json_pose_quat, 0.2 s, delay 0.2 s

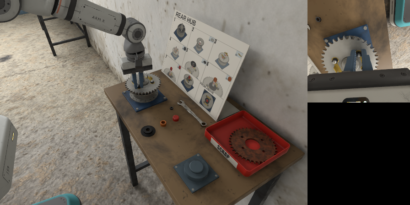R 676 98 96, 0 0 -100, -100 8 0, 12. Base. Camera 498 -594 605, 25 72 -65, 93 -36 -4
{"arm": {"position": [0.676, 0.098, 0.096], "rotation": [0.000, 0.677, -0.736, -0.002], "gripper": 0.012}, "base": [0.000, 0.000, 0.000]}

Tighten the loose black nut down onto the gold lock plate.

{"arm": {"position": [0.677, 0.098, 0.097], "rotation": [0.001, 0.713, -0.701, -0.002], "gripper": 0.027}}
